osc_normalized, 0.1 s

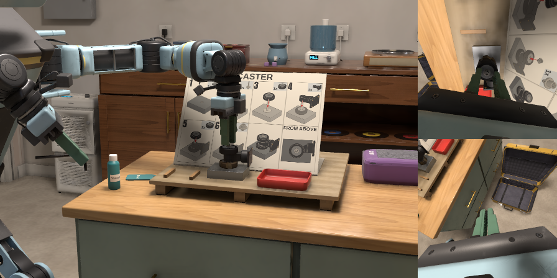R 515 -38 872, 41 49 -77, 76 -65 0, 4. L 524 497 804, 1 -1 -100, -3 100 -1, 26. Base. Camera 1309 -791 1154, -54 81 -23, 84 55 -1

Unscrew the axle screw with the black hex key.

[0.000, 0.000, 0.000, 0.000, 0.000, 0.000, 1.00, -0.002, 0.002, -0.003, 0.000, 0.000, 0.000, 0.52, 0.000, 0.000, 0.000]
